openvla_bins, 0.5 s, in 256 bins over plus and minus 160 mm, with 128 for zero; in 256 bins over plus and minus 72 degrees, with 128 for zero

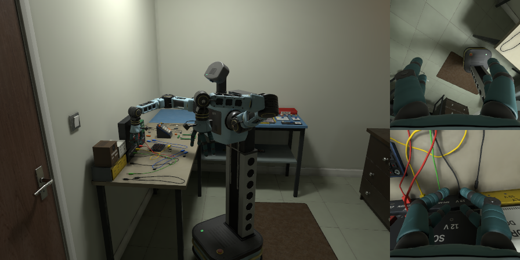R -399 89 1892, -1 94 33, -22 32 -92, 18, tips 19 -17 131, 19 17 131, -19 17 131, -19 -17 131. L 33 79 1237, 1 95 31, -46 -27 84, 112, tips 19 66 131, 19 -66 131, -19 -66 131, -19 66 131. Base. Camera 1600, -1 -95 -31

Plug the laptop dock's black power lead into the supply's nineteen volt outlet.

125 185 98 126 134 126 41 128 128 128 128 128 128 128 128 128 128 128 128 128 128 128 128 128 128 255 128 128 128 128 128 128 128 128 128 128 128 128 128 128 128
